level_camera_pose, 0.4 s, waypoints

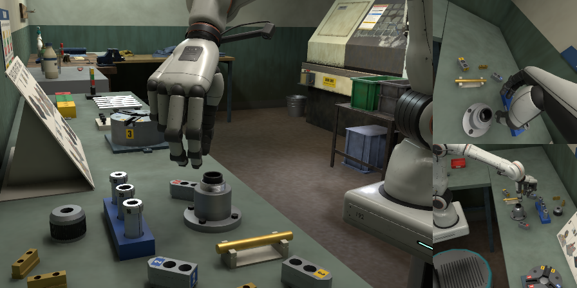R -31 218 725, -1 100 0, -33 0 -94, 47, tips 21 32 176, 34 100 178, 8 101 178, -14 57 94, -30 55 84. Camera 364, 0 27 96, 100 -1 0
R492555431499600500467500406047t500500500i500500500m500500500r500500500l500500500

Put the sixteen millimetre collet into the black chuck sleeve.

R467561409499600501455500411046
